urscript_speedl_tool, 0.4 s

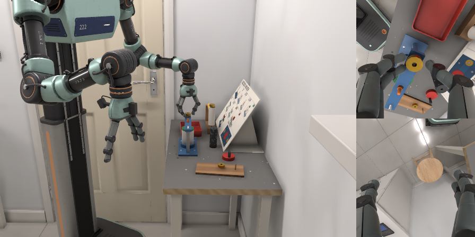R -152 379 821, 0 100 0, 45 0 89, 126, tips 0 -75 146, 12 74 147, -12 74 147. L 50 517 1519, 0 100 0, 93 0 36, 34, tips 0 26 145, 12 -25 146, -12 -25 147. Base. Camera 672, 0 34 94, 100 0 0

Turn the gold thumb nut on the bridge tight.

speedl(in_tool([0.000, 0.000, 0.000, 0.00, 0.00, 0.00]), a=5) # right
rq_move(0) # right
set_thumb([0.000, 0.000, 0.000]) # right
set_index([0.000, 0.000, 0.000]) # right
set_middle([0.000, 0.000, 0.000]) # right
speedl(in_tool([0.004, -0.002, 0.000, 0.01, 0.01, -2.09]), a=5) # left
rq_move(186) # left
set_thumb([0.000, 0.000, 0.000]) # left
set_index([0.000, 0.000, 0.000]) # left
set_middle([0.000, 0.000, 0.000]) # left
set_base([0.000, 0.000, 0.000])
